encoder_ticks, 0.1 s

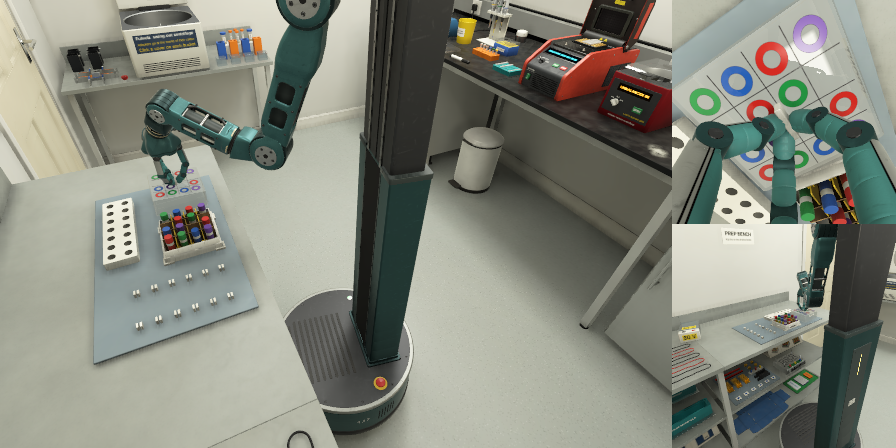R joints 25 13 103 -16 -78 -157, 453 -205 83, 0 0 -100, -65 76 0, 2, tips 0 -7 151, 12 7 153, -6 4 151. Torso joints 775. Base. Camera 238 793 705, -19 -73 -65, -97 25 0
2329,2191,3215,1865,1156,260,2,0,-7,151,12,7,153,-6,4,151,775,0,0,2048

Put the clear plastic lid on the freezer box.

2330,2214,3271,1869,1081,238,5,0,6,144,-12,-7,138,12,-7,138,775,0,0,2048
